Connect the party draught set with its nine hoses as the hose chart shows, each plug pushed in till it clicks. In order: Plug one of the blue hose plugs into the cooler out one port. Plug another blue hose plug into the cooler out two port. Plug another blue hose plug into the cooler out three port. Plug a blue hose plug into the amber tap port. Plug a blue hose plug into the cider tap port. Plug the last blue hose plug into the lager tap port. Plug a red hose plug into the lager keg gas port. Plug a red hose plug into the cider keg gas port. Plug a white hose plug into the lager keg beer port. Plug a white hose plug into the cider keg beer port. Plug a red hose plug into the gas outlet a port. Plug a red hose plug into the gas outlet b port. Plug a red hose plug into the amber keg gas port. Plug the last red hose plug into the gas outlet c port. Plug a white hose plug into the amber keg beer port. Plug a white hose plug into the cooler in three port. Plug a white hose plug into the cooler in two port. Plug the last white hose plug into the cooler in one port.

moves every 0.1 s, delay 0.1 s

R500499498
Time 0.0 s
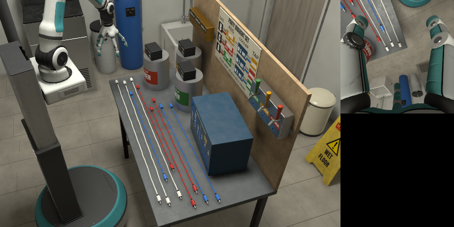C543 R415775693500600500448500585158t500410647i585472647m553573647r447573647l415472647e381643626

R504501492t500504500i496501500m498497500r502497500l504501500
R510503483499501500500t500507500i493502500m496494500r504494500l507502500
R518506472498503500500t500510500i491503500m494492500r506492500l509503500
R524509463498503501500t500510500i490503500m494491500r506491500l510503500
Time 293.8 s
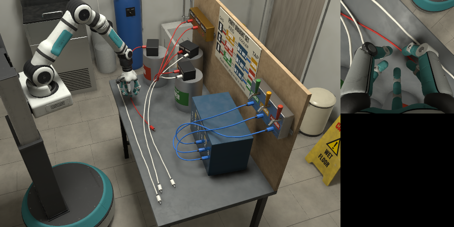C543 R442839665509597476490525596042t500471647i527491647m517523647r483523647l472491647e392695643

R499508499495490502500
hold
hold
hold
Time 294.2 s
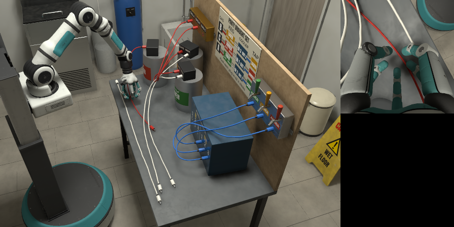C543 R442844665511594468471534589042t500471647i527491647m517523647r483523647l472491647e394700647

R499503509499500499500
R497506519
R495511521
R495514517
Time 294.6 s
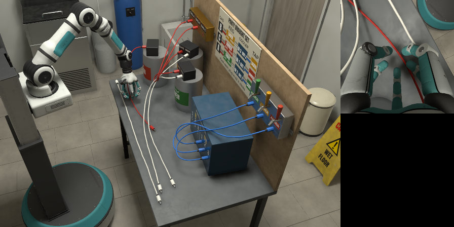C543 R442846669511594467471535589042t500471647i527491647m517523647r483523647l472491647e393702650

R496516510
R498516504
R499514501
R500510500
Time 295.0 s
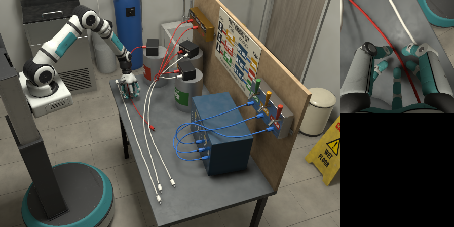C543 R440853674511594467471535589042t500471647i527491647m517523647r483523647l472491647e394708655

R500505499
hold
hold
Rt500503500i498500500m499499500r501499500l502500500
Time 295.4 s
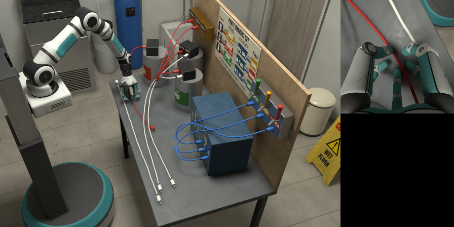C543 R440856675511594467471535589042t500471647i527491647m517523647r483523647l472491647e395711656

Rt500506500i495502500m497496500r503496500l505501500
Rt500509500i492503500m495493500r505493500l508503500
Rt500511500i489503500m493491500r507491500l510504500
Rt500509500i489503500m493490500r507491500l511504500
Ri494502500m496495500r504496500l506502500
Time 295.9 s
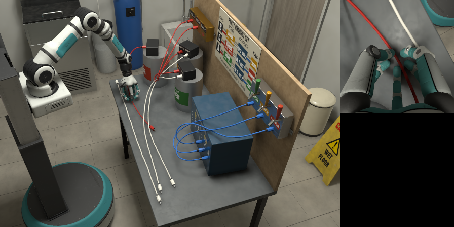C543 R440856675511594467471535589027t500480647i520494647m513518647r487518647l479493647e395711656

Rt500504499i495502499m497496499r503495499l506502499
Rt500504498i495502497m497496497r503496497l505501497
Rt500507496i491503495m494492495r505492495l509502495
Rt500509495i488504493m492489493r507490493l511503493
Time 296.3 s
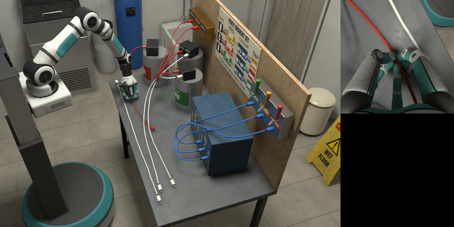C543 R440856675511594467471535589013t500486647i513496646m509512647r491512646l487496646e395711656

R499499499m493491494
R498498502
R496497507501501501500
R493494514502501501500l507503496
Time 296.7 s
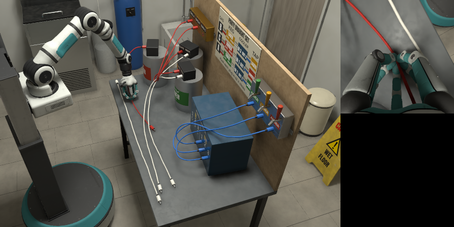C543 R440856675511594467471535589006t500489645i509497644m507508645r492508644l491497644e395711656

R491491521503500501500
R488488528504500501500
R485488532504500501500
R483489536505500502500
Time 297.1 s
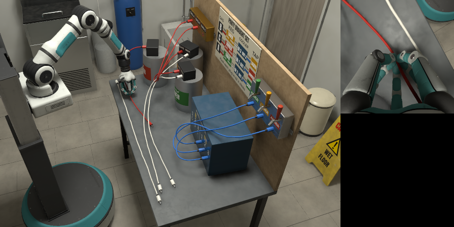C543 R436852684510595471471531591006t500489645i508496644m507508645r492508644l491497644e391709658

R483492540505500502500
R483495541505500502500
R482498540506500502500
R483500537506500502500
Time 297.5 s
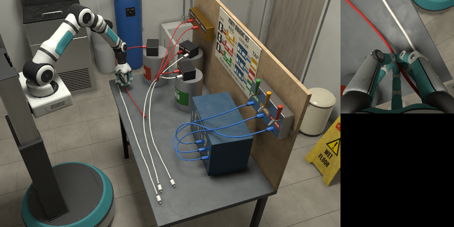C543 R428849702508597477471524592006t500489645i508496644m507508645r492508644l491497644e386710663

R485500534505500501500
R487499529504500501500
R489499523504500501500
R492499516503500501500
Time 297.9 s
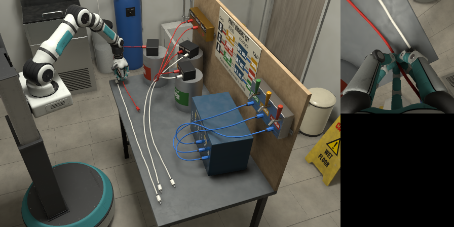C543 R422850718506599484470517594006t500489645i508496644m507508645r492508644l491497644e382713668

R495499509t500506497i493503496r506494496l507502496
R498499503t500500499i499501498m498499498r503499498l501500499
Rt500490501i510498501m505508501r496508501l490497502
Rt500483502i518495502m510514502r492514502l483495503
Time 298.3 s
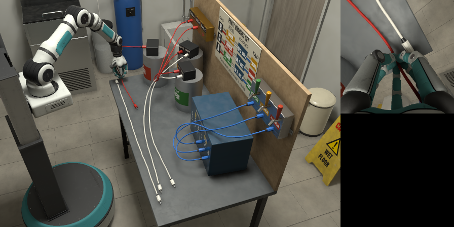C543 R419850723505599486470515594007t500489645i509496644m507508645r492508645l491497644e380715670

Rt500484502i517495503m510515502r491515502l482494503
Rt500490501i512496502r493510502l488496502
Rm503505501
Rm500501500r499501500
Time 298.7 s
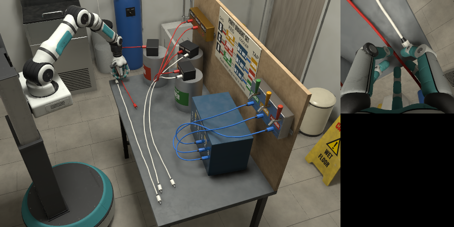C543 R420850723505599486470515594040t500472647i525492647m517523647r484522646l474492647e380715670

R500498499
R500493498
R500487496
R501480493
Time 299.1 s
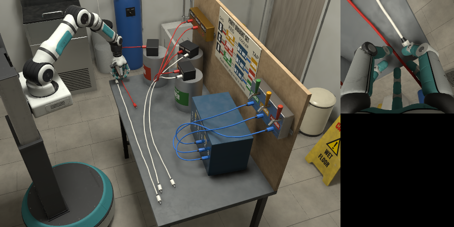C543 R420849723505599486470515594042t500471647i527491647m517524647r483523646l472491647e380714669

R503475489
R506474482
R507477478
R504486485
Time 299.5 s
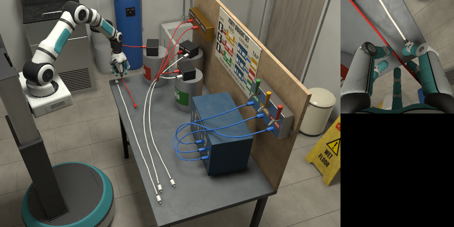C543 R421839719505599486470514594042t500471647i527491647m517524647r483523646l472491647e380706665

R501495494
Rm500499499
hold
hold
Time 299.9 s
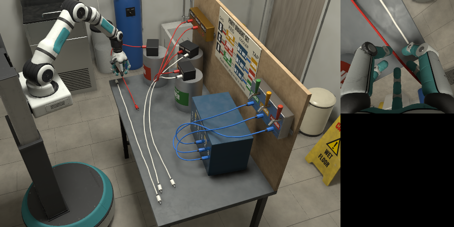C543 R422836715505599486470515594042t500471647i527491647m517524647r483523646l472491647e380702662

hold
hold
hold
hold
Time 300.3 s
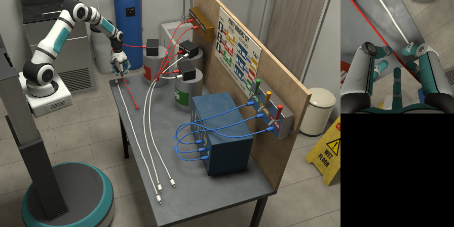C543 R422836715505599486470515594042t500471647i527491647m517523646r483523646l472491647e380702662

R501498488500499501500m500500501
R502497476500499502500
R503496465499498502500
R504496457499498502500
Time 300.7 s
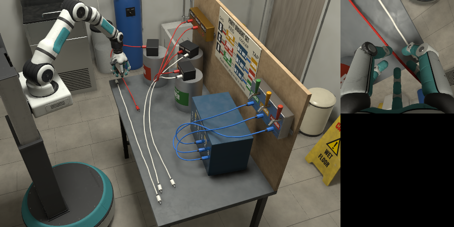C543 R423836710504599486469514594042t500471647i527491647m517524647r483523646l472491647e380700660

R507496450500497502500
R512495445501497502500
R518495444501498502500
R523495446502499501500
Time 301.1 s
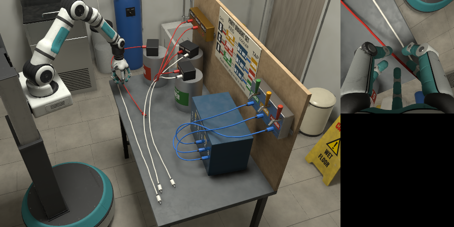C543 R426834689501599486465513593042t500471647i527491647m517524647r483523646l472491647e383692650

R529496451503499499500
R534497455504500497500
R536502459504500497500
R533509464503500497500
